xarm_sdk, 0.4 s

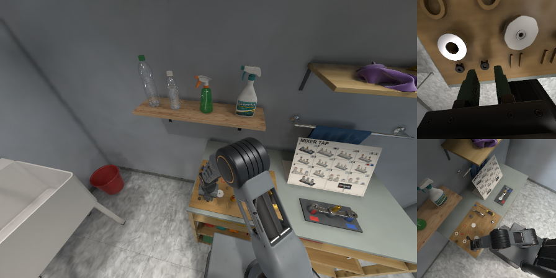R 362 259 63, 0 0 -100, 5 -100 0, 27. Base. Camera 21 184 808, 72 16 -68, 21 -98 0
arm.set_servo_cartesian([361.7, 258.5, 63.0, 179.8, 0.2, 2.8])
arm.set_gripper_position(243)
base.move(0.0, 0.0, 0.0)

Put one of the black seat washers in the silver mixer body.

arm.set_servo_cartesian([360.5, 262.2, 35.6, 179.8, 0.2, 2.8])
